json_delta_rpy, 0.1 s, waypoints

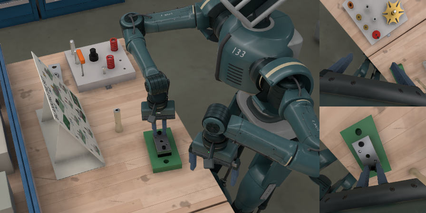R 363 -14 71, -1 1 -100, 95 -33 -2, 21. L 338 360 244, -1 -2 -100, 66 -75 1, 110. Base. Camera 769 1204 1343, -24 -70 -67, -94 34 -3

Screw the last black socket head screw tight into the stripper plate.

{"right": {"position": {"x": 0.1, "y": -0.1, "z": 0.2}, "rotation": {"roll": 0.0, "pitch": 0.0, "yaw": -0.3}, "grip": 0.00}, "left": {"position": {"x": 0.0, "y": -0.1, "z": 0.1}, "rotation": {"roll": 0.0, "pitch": -0.1, "yaw": -0.3}}, "base": {"forward": -0.2, "left": -0.1, "turn_left": 0.0}}
